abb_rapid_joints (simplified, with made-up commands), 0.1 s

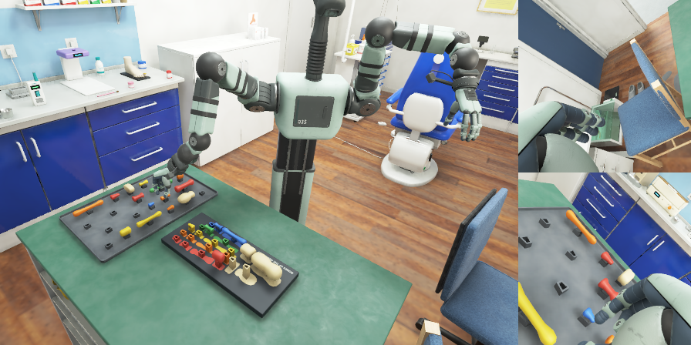R joints 134 30 -19 112 41 0 83, 332 -553 104, 17 -10 -98, -50 -86 0, 12, tips 13 22 105, 13 57 105, 6 37 62, -8 34 56. L joints 158 -16 -69 106 -70 -25 1, 436 352 429, 0 0 -100, -100 0 0, 81, tips 13 10 103, 18 -89 104, 3 -89 105, -11 -90 102. Torso joints 830. Base. Camera 1260 -281 796, -84 7 -54, 5 100 5
T_ROB_R: MoveAbsJ [134.3,29.8,-19.5,112.2,40.8,0.1,83.0], v10, fine, tool0;
T_ROB_R: g_MoveTo 12.5;
T_ROB_R: Set_thumb [12.8,21.7,104.6];
T_ROB_R: Set_index [12.8,56.6,105.3];
T_ROB_R: Set_middle [5.5,37.0,62.5];
T_ROB_R: Set_ring [-8.3,33.8,55.9];
T_ROB_L: MoveAbsJ [157.7,-15.9,-69.2,106.3,-70.4,-24.9,0.7], v10, fine, tool0;
T_ROB_L: g_MoveTo 80.6;
T_ROB_L: Set_thumb [12.6,10.3,103.3];
T_ROB_L: Set_index [17.7,-89.0,104.3];
T_ROB_L: Set_middle [3.4,-89.5,105.3];
T_ROB_L: Set_ring [-10.5,-90.1,102.1];
Set_torso [830.1];
Set_base [0.0,0.0,0.0];

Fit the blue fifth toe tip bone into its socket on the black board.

T_ROB_R: MoveAbsJ [133.6,34.5,-23.4,108.2,40.4,-1.0,84.1], v300, fine, tool0;
T_ROB_R: g_MoveTo 12.1;
T_ROB_R: Set_thumb [13.0,21.8,104.6];
T_ROB_R: Set_index [12.5,57.0,105.6];
T_ROB_R: Set_middle [4.7,37.0,62.3];
T_ROB_R: Set_ring [-8.3,33.6,55.5];
T_ROB_L: MoveAbsJ [157.6,-15.9,-69.2,106.2,-70.4,-24.9,0.7], v10, fine, tool0;
